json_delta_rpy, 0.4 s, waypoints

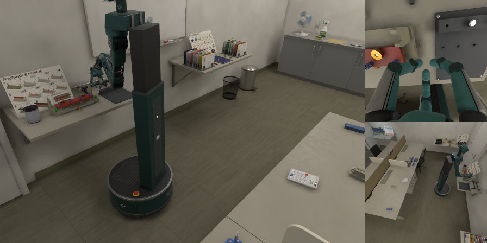R 444 -178 110, 1 0 -100, -83 -56 -1, 20, tips 0 -18 152, 16 9 152, -16 9 152. Base. Camera -908 1329 950, 32 -79 -52, -92 -39 2

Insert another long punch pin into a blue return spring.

{"arm": {"position": {"x": 28.4, "y": -131.5, "z": -17.2}, "rotation": {"roll": -0.1, "pitch": 0.3, "yaw": -2.2}, "grip": 0.14, "thumb": {"thumb_x": 0.0, "thumb_y": -0.2, "thumb_z": 0.1}, "index": {"index_x": 0.4, "index_y": 0.1, "index_z": 0.1}, "middle": {"middle_x": -0.1, "middle_y": 0.5, "middle_z": 0.1}}}
